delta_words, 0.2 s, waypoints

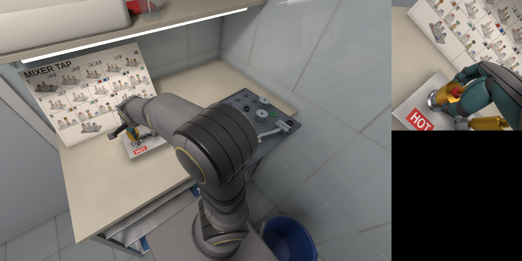R -238 511 419, 0 100 -1, -58 1 81, 36, tips 12 14 104, 20 63 105, 6 63 105. Base. Head -34 50. Camera 591, 0 76 64, 100 0 0

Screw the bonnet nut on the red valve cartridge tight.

R right 1 up 1 away 2 tipaway 1 cw 45 close 14t502516497i499492499m500491498 B500500500 E499500
